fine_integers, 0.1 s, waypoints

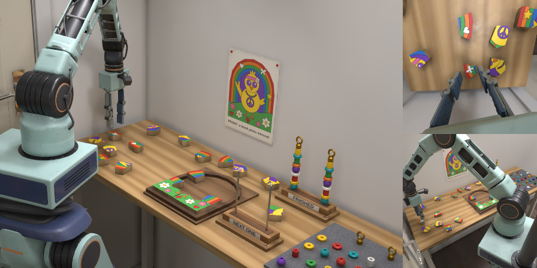R 569 95 79, 0 0 -100, -97 24 0, 42. Base. Camera -1116 -807 848, 87 30 -39, 34 -94 4
56886,9537,7850,19309,-24743,36,4224,0,0,0

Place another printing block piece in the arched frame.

57125,10050,7250,19443,-24735,39,4225,13,-36,-7
